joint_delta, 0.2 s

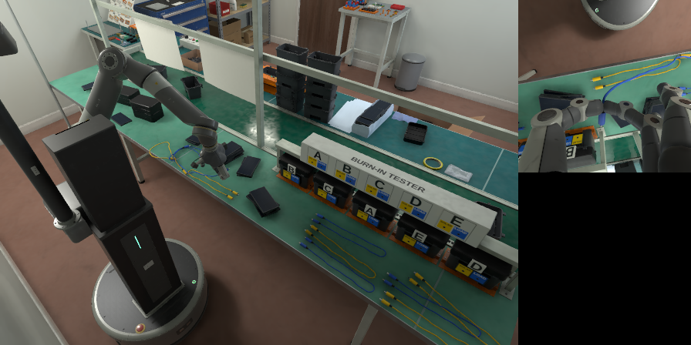R joints 78 38 -68 115 -105 -70 37, -231 -409 926, 8 -18 -98, 98 -17 11, 0, tips 0 -14 158, 30 97 175, 0 7 161, -30 97 175. Torso joints 705. Base. Camera -1077 207 1868, 52 -53 -68, -73 -68 -3

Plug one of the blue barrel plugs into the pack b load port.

Rt500504498i500500500m500494496r500500500 B436500499
